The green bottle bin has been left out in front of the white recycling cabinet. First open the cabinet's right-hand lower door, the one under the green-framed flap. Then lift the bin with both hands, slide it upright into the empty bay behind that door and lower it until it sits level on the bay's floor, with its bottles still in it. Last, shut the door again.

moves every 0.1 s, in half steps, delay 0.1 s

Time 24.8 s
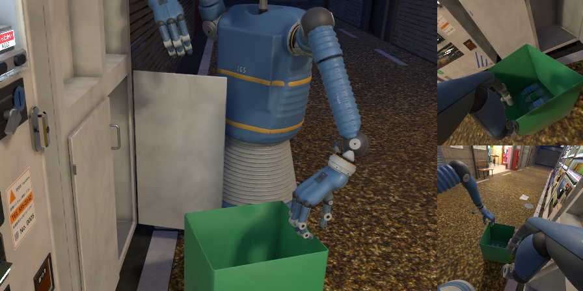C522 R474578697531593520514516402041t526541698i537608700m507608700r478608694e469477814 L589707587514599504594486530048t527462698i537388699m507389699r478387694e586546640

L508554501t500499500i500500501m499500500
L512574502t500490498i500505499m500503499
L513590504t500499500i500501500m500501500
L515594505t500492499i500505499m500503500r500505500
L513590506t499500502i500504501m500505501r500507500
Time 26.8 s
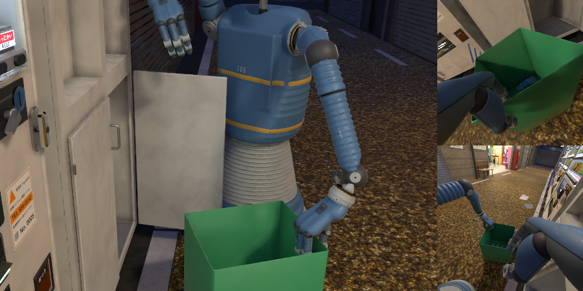C522 R473578697531593520514516402041t526541698i537608700m507608700r478608694e469477814 L593736588513599504594486530011t527448698i537411700m507411700r478412694e592571636

Lt502477493i499514495m500505496r500502499
Lt503467488i499520492m501509495r500504498
L504496503500500500500r500504498
R502502502 L499492506500498500500t503474490i499519493r500503499e504506499
R504514501502500500500 L494488513500496498500m500508496
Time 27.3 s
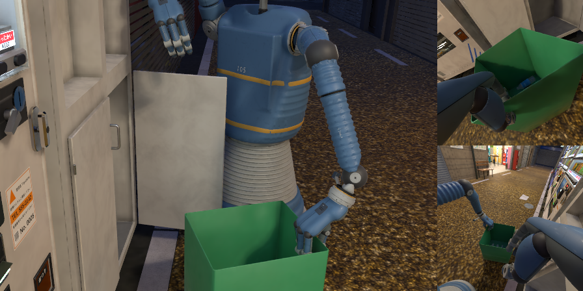C522 R474578696531593520514516402041t526541698i537608700m507608700r478608694e469477814 L593736588513599504594486530000t527438696i537414699m508413698r478414693e592571636

R509532497504500503500 L487482524501492496500t503474490r501503499
R514552492508500503500 L479478537501490496500t503473490i499519492
R518570489509500506500 L467472549501486496500
R521588485511500508500 L458468562501482496500
R526606482512502510500 L450468574503476494500
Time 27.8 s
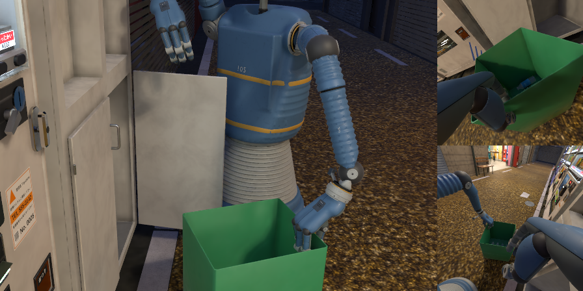C522 R475585695530593523514520403041t526541698i537608700m507608700r478608694e470479810 L591734592515599505593485535000t527439696i537415699m507414698r478414693e592566636

R530620479514502511500 L444468585503472494500
R533632477514502511500 L438470594505470495500
R533636475514500513500e542556392 L435470600505468497500
R531636477514500513500e535562395 L435472602507466497500
R533634477514500515500e516570401 L436474604506466499500
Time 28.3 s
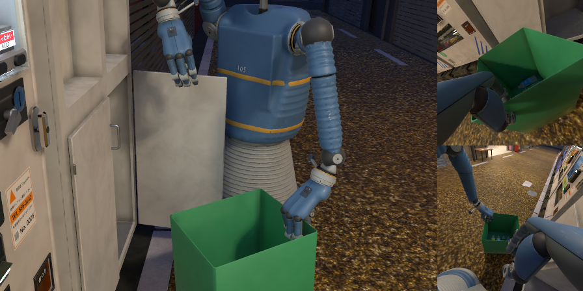C522 R481609691524591533512531405041t526541698i537608700m507608700r478608694e475486793 L583729607517598508584481551000t526440696i536416699m507414698r478414693e585553639

R533634477514502515500e492576409 L436476604507466497500t505471489m501507498
R533632475512502514500e479584413 L438478605507464497500
R531630475512502512500e477590415 L436480604506464499500
R533628474512502512500e478596417 L439482603506462499500
R533628474512502512500e478602419 L439486603504464501500
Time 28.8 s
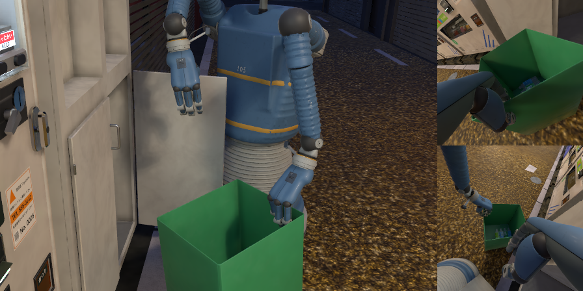C522 R486635687516589543508542410041t526541698i537608700m507608700r478608694e476499776 L571724627516598514569479569000t526440697i536417699m508414699r478413693e567547646

R533628474510504512500e482608421 L437492602504462501500
R531628475510504514500e483614424 L435496602502462502500t505470488i500515494
R531626475510504514500e487622426 L435498600502462502500
R531626473510504514500e488628431 L433500600502462502500
R532624471508506512500e491634435 L434500598502464502500
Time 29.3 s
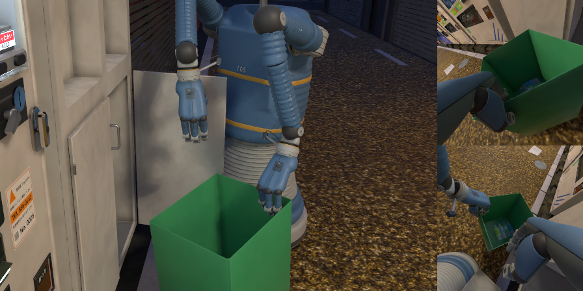C522 R492661682510585552502552415041t526541698i537608700m507608700r478608694e473519761 L560723646511598518551479584000t526441697i537418699m508414699r478412693e546547656

R529618473508506512500e486640443 L434500596502464502500
R527610474506506511500e478644453 L439498589499468504500
R522598478506506511500e476642463 L445498579501470504500
R520584481504506509500e478630474 L453498567502474502500t506469488i498513495
R515568484503506507500e483614481 L460498554502478502500
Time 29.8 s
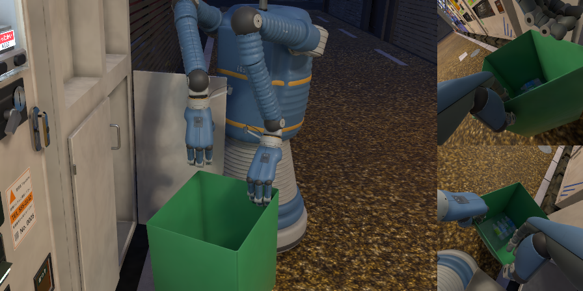C522 R497684677506580559495559420041t526541698i537608700m507608700r478608694e471546750 L549723664507598519532480593000t526441697i538418699m508414699r478412694e529550669

R512550488501504506500e486594487 L466498541502482502500
R507534493e489566494 L474496530
Re493544495 L485496518502492502500
hold
R500498500
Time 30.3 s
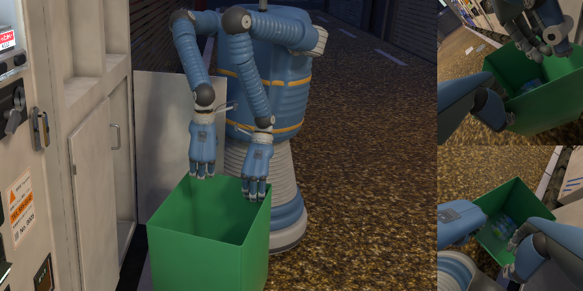C522 R500694675504579561490561422041t526541698i537608700m507608700r478608694e469562747 L543723672504598519523480595000t526441697i536418699m508414699r478411694e522551677

Lt507469488i500513494
hold
hold
hold
R502502513500506500500
R502508523502512498500e485518503
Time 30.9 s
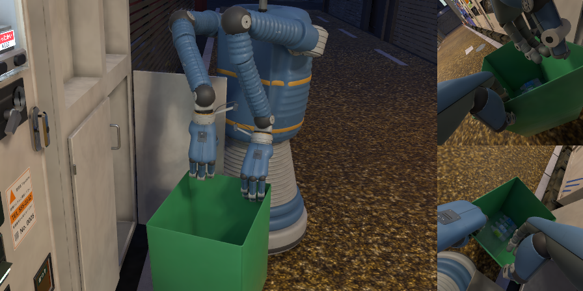C522 R500695674504580560490560421041t526541698i537608700m507608700r478608694e468562747 L542723672504598520522480595000t526441697i537418699m508414699r478412694e522550677

R504514535504520499500e470522511
R505518541504524499500e459530513
R506522546504526499500e452536516
R508528546505524497500e455544514 Lt508468487r500505498
R507538540505520497500e459554515
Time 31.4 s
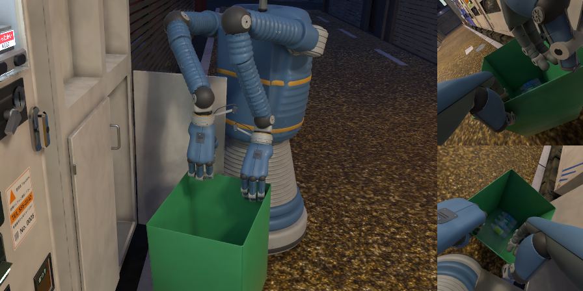C522 R501698681513578561480562424041t526541698i537608700m507608700r478608694e463563749 L542723672504598520522480595000t526441697i537418699m508414699r478412694e522550677

R504548531505516497500e477560506
R505560519502510498500e492564501
R502566511t500505500i500494500m500495500r500496500e505568493 L500494500
R501562504t500511500m500489500r500489500e509564494
R500552502i500493500m500494500r500495500
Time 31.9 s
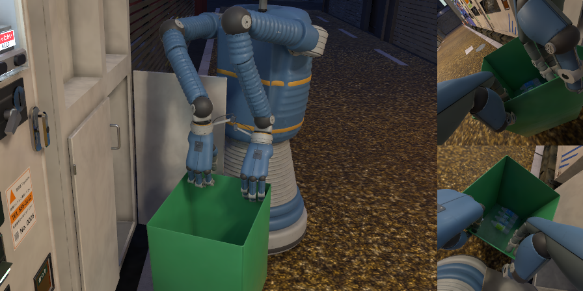C522 R502709686520577561474564428036t526544698i537605700m507606700r478606694e458572751 L542723672504598520522480595000t526441697i537418699m508414699r478412693e522551677

R500534502t500504500i500493500m500494500r500495500
Ri500498500m500499500r500497500
R500502502t501506498i500495498m500496499
Rt500503500i500495500m500496500r500497500
Rt500504500i500495500m500495500r500495500
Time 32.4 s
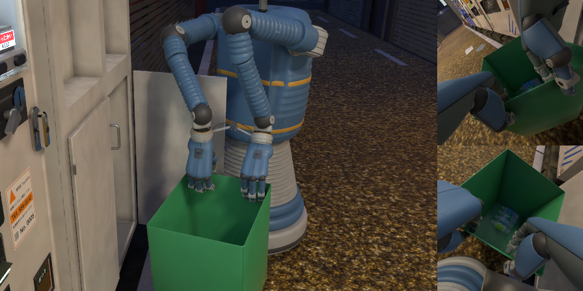C522 R502715686520577561474564428018t527553697i537597699m507597699r478598694e459578750 L542723672504598520522480595000t526441697i537418699m508414699r478412693e522550677

Ri500502500m500499500r500495500
Rt500504500m500501499r500495500
Rt501506498i500493498m500497498r500495500
Rt502518494i500485496m500492497
Rt503529489i499479494m501488496r500495498
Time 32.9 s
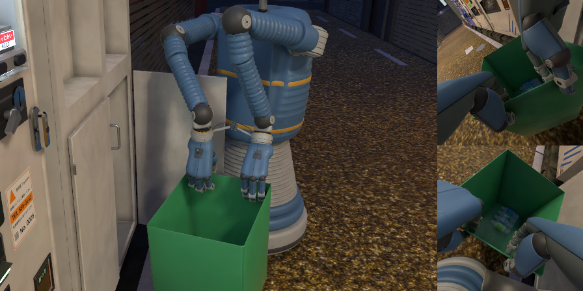C522 R502715686519577561474564427012t527557697i537595699m507596699r478591694e459577750 L542723672504598520522480595000t526441697i537418699m508414699r478412693e522550677

Rt503529489m501488496r501494497
Ri499482494
Rt502525491
hold
Rr500496499
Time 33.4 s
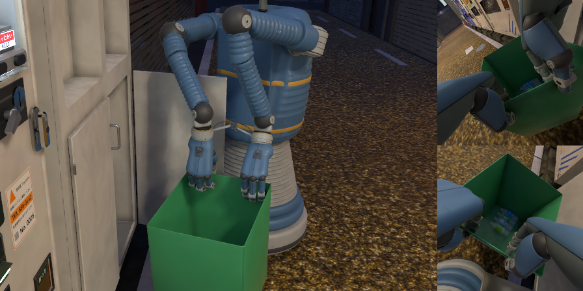C522 R502715685518579558474561425006t527561696i537592699m507594699r479589693e458575750 L542723672504598520522480595000t526440697i537418699m508414699r478412693e522550677

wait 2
R502498502509504497500 L500494500498498502500
R503498505509506497500 L500494498495502503500
R505498505509510497500 L501494496493504503500
R507498507511512498500 L501494494491508504500t509468487i499513494m500507496
R509498508511516498500 L501494492487512506500
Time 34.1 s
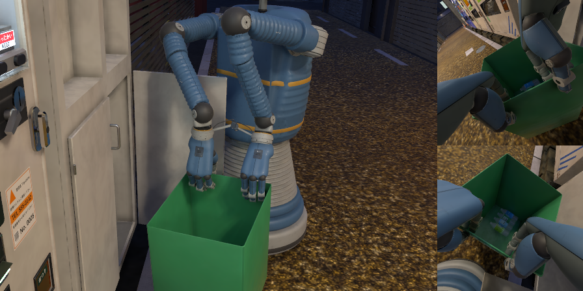C522 R502715685519580558473561425006t527561696i537592699m507594699r478589693e458574750 L542723672503598518524482595000t526440697i537418699m508414699r478412693e522551677

R510498510511518496500 L502492490484516507500
R514496513511520496500e500532500 L504494489480518509500
R516496513511524496500 L504494487478520508500
R516496513511524496500e491540504 L504494487478522510500
R516496513511526496500t502524491i499482493r500495498e491542503 L504494487475524512500
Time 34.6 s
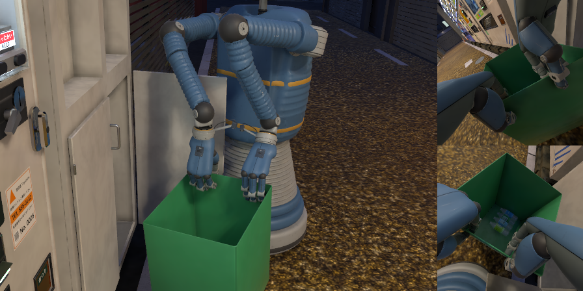C522 R505715686524579556467561428007t527561696i537592699m507594700r478590694e458574751 L543723669501600507535493593000t527440696i537417699m507414699r478412693e519558678

R518496511511526496500e491540504 L505494485475526512500
R520496514511526494500 L506496487475526514500
R520496514511526494500 L507496485477526514500
R520494512511526494500 L506494487477526514500
R520492512511528494500 L507492485477526516500
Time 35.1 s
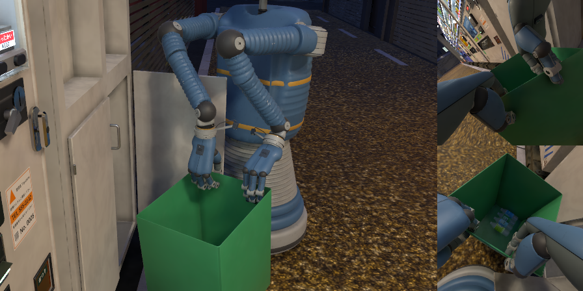C522 R508715687532579552457561433007t527561696i536592699m507594699r478590693e456574752 L544723666493599492552510585000t527439696i537416699m507414699r478412693e517573678

R522492512511528494500 L507492485477526516500
R522488514511528494500 L504488487479526516500
R522484514509528496500 L503484484481526517500t508471488i499517493
R522474514509530496500 L501476486480528519500
R518466511507532495500 L497468483478530520500
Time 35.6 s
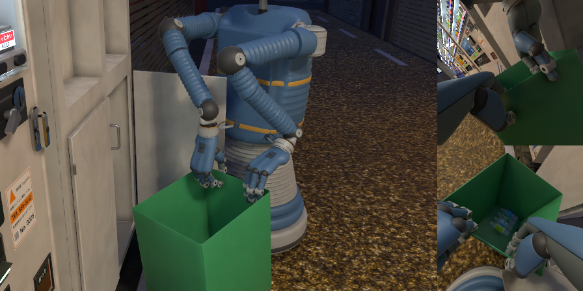C522 R512714689541579547447562442007t527561696i536592699m507594700r478590693e456570751 L545722662482597483565524572000t527439696i537414699m507414699r478413693e519586676

R518456513507534497500t501523492i500481493r501495498e491482506 L494458487477532524500
R516448513505534497500 L490450486477532528500i499517494m500505498
R516440513504536499500 L486444487478534531500
R516436513504536499500e483466513 L482440487478536533500e529556477
R516432515504536499500e476472518 L480438488479536535500m500503498r500501500e537544464
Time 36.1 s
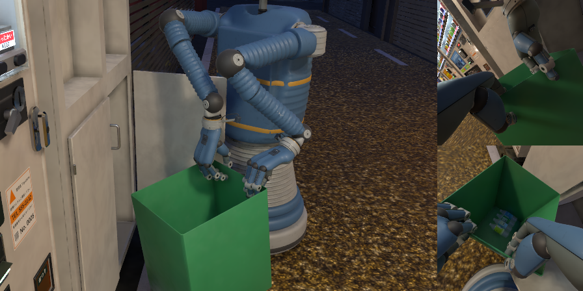C522 R517707692548579536436561453006t527560696i537591699m507593699r478589693e458560752 L544715659475595483577530556001t529442697i537414699m507416698r478414693e518589678

R516428515504536499500e472474519 L478436488481536535500e559516431
R514428513502536498500e480468519 L475434489483536536500e577492414
R516426513502536498500e489462516 L475432489485536538500e582482407
R516428511503538496500 L473432491489536539500e576486416
R518428513503538496500 L473432493491538539500t504466487m501502499r500502500e570492427
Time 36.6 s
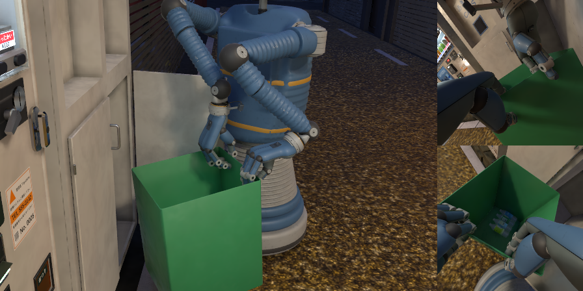C522 R521696694551583523424556468006t527560696i537590699m507593699r478589693e460547754 L540704656466593486586537536002t530443697i537413699m507417698r478415693e522581672

R516430513503538496500 L470434495493538539500e565494434
R518430513503536494500e485480514 L470434497493538539500e567494435
R518434513503538494500e495464517 L467438500495538540500e569492435
R516438515503538492500 L465444502497538540500e569488435
R513446517501538492500 L460450507499540538500e568492439
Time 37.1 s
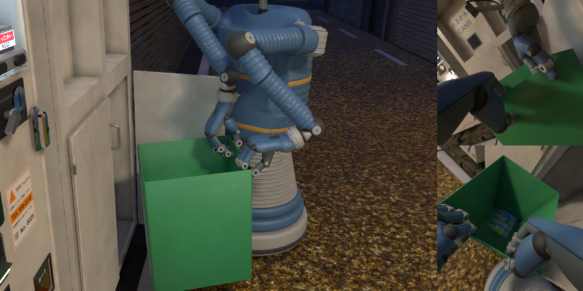C522 R526684697551585510416552487006t527559696i537590699m508593699r478589693e465535756 L535692655458590494589543515004t530444697i537412699m508417698r478416693e527569667

R509454518502538490500 L460458509500538535500e565490443
R505464519502536490500 L459466513502538533500t503465487i499521493m500501499r501502499e565490443
R503470517502532488500 L461472513502534533500e570494440
R503476515500528488500 L465476514504530531500e568504441
R502480513500524488500 L471482513504524531500e563514442
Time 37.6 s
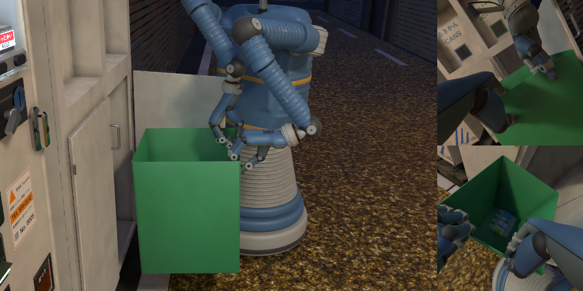C522 R528677699551586498414551506006t527559696i537590699m508593699r478589693e471526758 L528685657455589505589545495005t529445697i536411700m508417698r478416693e531556666

R500482510500520488500 L475482512504520531500e561522444
R498484510500516488500 L480484511504516531500t502464486m499500500r499500500e561528442
R497486506 L484488507e559536442
hold
hold
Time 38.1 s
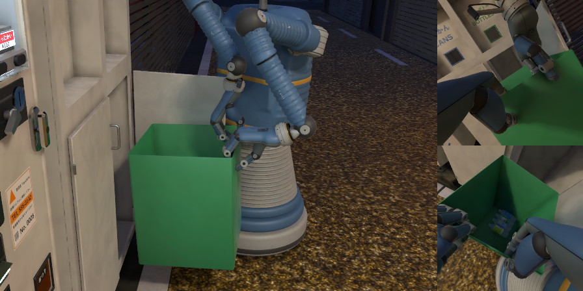C522 R529675701552585493416552516006t527559696i537590699m508593699r478590693e471524759 L524683658455589510588546485006t529445697i536411700m507417698r478416693e534550665

Lm501499501r501501500
hold
Lt501463486m501505497
R493490503497504491500 L489494504
R487490506497506495500 L482494507506508532500e553548445
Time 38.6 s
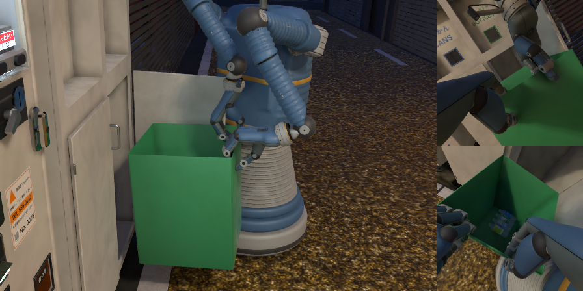C522 R529675701552585493416552516006t527559696i537590699m508593699r478590693e471524759 L524683659455589510588546485006t529446698i536411700m508417698r478416693e535549664

R482492507496508497500 L472494509506510534500e557542441
R478492510498510500500 L466494510506510536500e562540438
R476492510498510500500 L461494511506510536500t500463486m500503499e566540437
R474492511498510502500 L461494511506510536500e562542440
R476494510498508502500 L463494512504510533500e564540440
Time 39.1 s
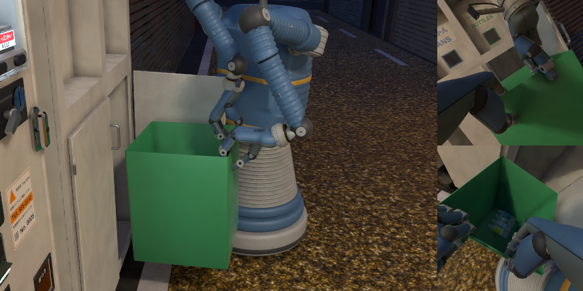C522 R526675702548587492415549519005t527560696i537589699m508593699r478590693e474522759 L520683660453588511586548482005t529446698i536411700m507418697r479417693e537548663

R476492510498508502500 L466494510504510533500e559546442
R480492509t500523492 L470492509e561544442
R487490506496506497500 Le552552446
hold
Lt499463486m500502499
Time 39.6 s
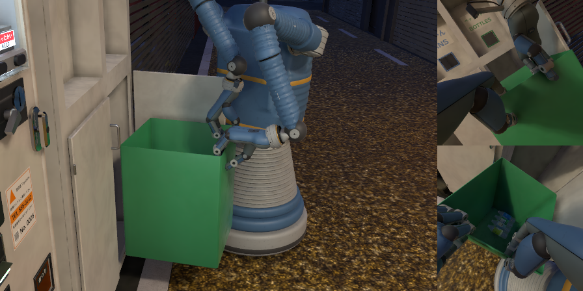C522 R523676703544589490413545522005t527560696i537589699m508592699r478589693e476520759 L514683661451586512584550479005t529446698i536411700m507418697r479417693e541545660

hold
hold
R487492506499502496500 L485496505
R478494508 L474496509
R463496512498502500500 L459498513
